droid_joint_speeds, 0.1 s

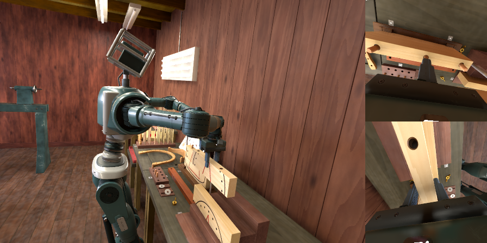R joints 99 62 -105 114 -89 82 -40, 412 -275 279, 1 0 -100, -100 -2 -1, 38. L joints 90 15 -101 77 -88 78 -117, 509 36 240, 1 -1 -100, 1 -100 1, 0. Torso joints 472. Base. Camera -55 -1059 653, 35 92 -19, 94 -34 8

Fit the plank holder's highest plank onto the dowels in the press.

[0.03, 0.06, 0.01, 0.11, -0.02, 0.01, 0.05, 1.00, 0.24, 0.11, 0.13, 0.25, 0.11, 0.19, 0.12, 0.80, 0.001, 0.000, 0.000, 0.00]
